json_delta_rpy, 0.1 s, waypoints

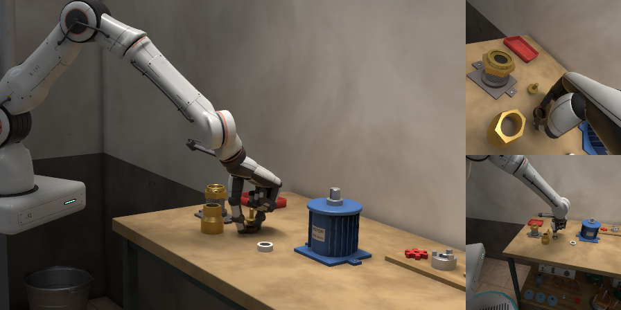R 655 240 23, 0 -1 -100, 37 93 -1, 18, tips 21 39 176, 21 92 178, 10 64 89, -14 61 79, -31 60 72. Base. Camera 1475 -1475 585, -44 87 -20, 89 46 2

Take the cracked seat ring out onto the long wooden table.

{"arm": {"position": {"x": -0.3, "y": 0.5, "z": 0.3}, "rotation": {"roll": 0.0, "pitch": -0.1, "yaw": 0.3}, "grip": 0.02, "thumb": {"thumb_x": 1.0, "thumb_y": 6.0, "thumb_z": -1.0}, "index": {"index_x": 1.0, "index_y": -6.0, "index_z": -1.0}, "middle": {"middle_x": -0.1, "middle_y": -0.8, "middle_z": 0.4}, "ring": {"ring_x": -0.5, "ring_y": -0.6, "ring_z": 0.1}, "little": {"little_x": 0.6, "little_y": -0.1, "little_z": 0.0}}, "base": {"forward": 0.9, "left": 0.0, "turn_left": 0.0}}
